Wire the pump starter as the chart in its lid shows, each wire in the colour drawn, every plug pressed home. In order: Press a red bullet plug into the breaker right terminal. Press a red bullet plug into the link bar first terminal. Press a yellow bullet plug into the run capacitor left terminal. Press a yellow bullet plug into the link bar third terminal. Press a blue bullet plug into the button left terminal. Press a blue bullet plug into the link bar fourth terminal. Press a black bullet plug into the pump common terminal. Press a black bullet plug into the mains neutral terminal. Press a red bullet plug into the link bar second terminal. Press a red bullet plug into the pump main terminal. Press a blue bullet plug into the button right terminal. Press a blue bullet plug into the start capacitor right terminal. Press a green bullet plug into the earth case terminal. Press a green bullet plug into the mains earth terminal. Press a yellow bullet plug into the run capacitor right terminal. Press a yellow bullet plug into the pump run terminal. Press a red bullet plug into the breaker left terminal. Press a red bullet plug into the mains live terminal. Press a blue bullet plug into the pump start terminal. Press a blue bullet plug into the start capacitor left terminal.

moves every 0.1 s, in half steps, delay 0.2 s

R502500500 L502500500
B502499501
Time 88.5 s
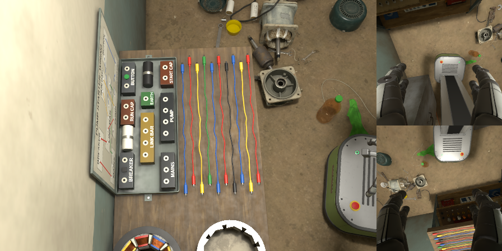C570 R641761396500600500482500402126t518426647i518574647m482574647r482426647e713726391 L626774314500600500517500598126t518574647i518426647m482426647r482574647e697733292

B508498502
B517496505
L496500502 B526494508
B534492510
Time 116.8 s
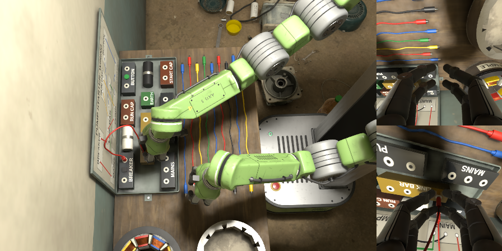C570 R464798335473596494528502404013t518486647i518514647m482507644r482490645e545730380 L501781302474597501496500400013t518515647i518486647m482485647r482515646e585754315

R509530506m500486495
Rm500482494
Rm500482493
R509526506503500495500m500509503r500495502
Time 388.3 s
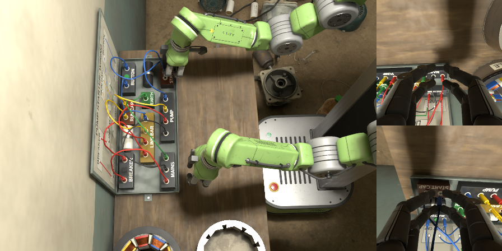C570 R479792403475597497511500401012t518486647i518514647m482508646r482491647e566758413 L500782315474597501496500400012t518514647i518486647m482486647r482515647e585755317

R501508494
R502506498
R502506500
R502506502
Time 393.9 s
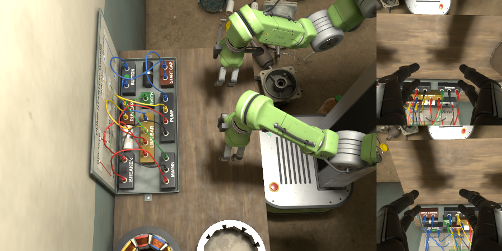C570 R521778394483599500503500400080t518452647i518548646m482547647r482453647e595755414 L523778336483598500503500400079t518548647i518452647m482452646r482548646e600751320

hold
L502498500
hold
hold
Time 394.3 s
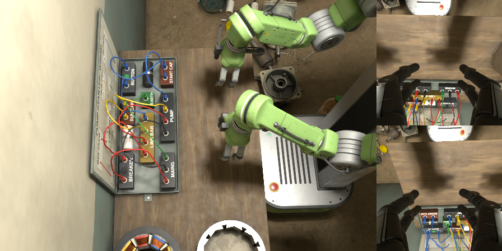C570 R521778394483599500502500400080t518452647i518548646m482547647r482453647e595755414 L523778336483599500503500400079t518548647i518452647m482452646r482548646e600751320

hold
hold
hold
hold
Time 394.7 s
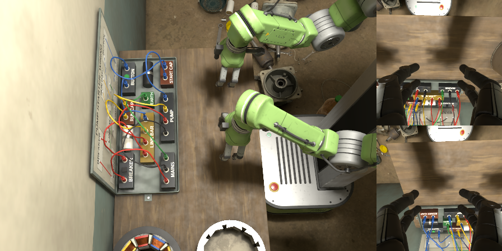C570 R521778394483599500502500400080t518452647i518548646m482547647r482453647e595755414 L523778336483599500503500400079t518548647i518452647m482452646r482548646e600751320

hold
hold
hold
hold
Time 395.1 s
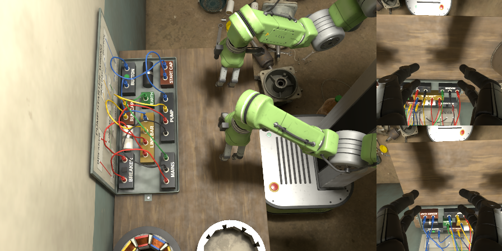C570 R521778394483599500502500400080t518452647i518548646m482547647r482453647e595755414 L523778336483599500503500400079t518548647i518452647m482452646r482548646e600751320

done
